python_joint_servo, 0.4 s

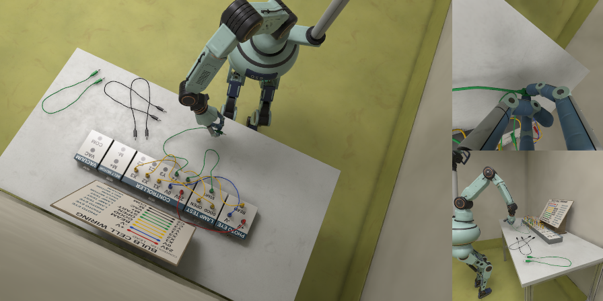R joints 41 35 112 49 53 -149, 369 -174 70, 19 53 -83, 31 77 56, 19, tips 0 28 102, 6 3 141, -17 7 147. Torso joints 269. Base. Camera 933 -253 1531, -31 8 -95, -9 99 11
arm.servo_j([0.717, 0.614, 1.957, 0.851, 0.922, -2.601])
arm.gripper.move(0.019)
arm.move_thumb(0.000, 0.028, 0.102)
arm.move_index(0.006, 0.003, 0.141)
arm.move_middle(-0.017, 0.007, 0.147)
torso.move(0.269)
base.move(0.000, 0.000, 0.000)

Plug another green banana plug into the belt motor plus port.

arm.servo_j([0.713, 0.669, 1.945, 0.879, 0.894, -2.641])
arm.gripper.move(0.004)
arm.move_index(0.001, 0.002, 0.138)
arm.move_middle(-0.010, 0.006, 0.145)
